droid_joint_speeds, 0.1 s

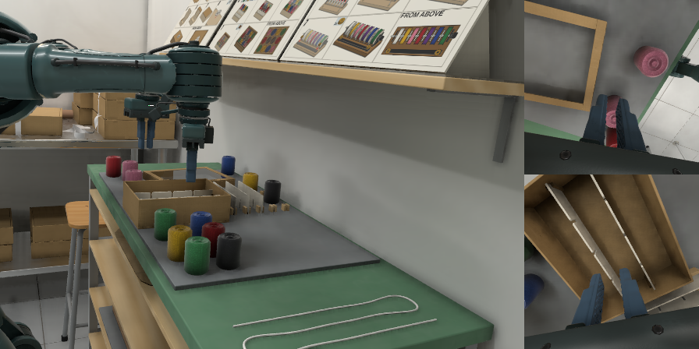R joints 94 34 -97 99 -87 84 -89, 468 -125 106, 1 1 -100, 46 89 1, 21. L joints 91 37 -90 96 -88 91 -31, 481 154 126, -1 0 -100, -100 0 1, 13. Torso joints 387. Base. Camera -69 -1077 369, 60 77 -22, 80 -60 9

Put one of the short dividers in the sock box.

[-0.01, -0.15, 0.00, -0.30, -0.07, -0.02, 0.53, 0.76, 0.00, 0.00, 0.00, 0.00, 0.00, 0.00, 0.00, 0.88, 0.000, 0.000, 0.000, 0.00]
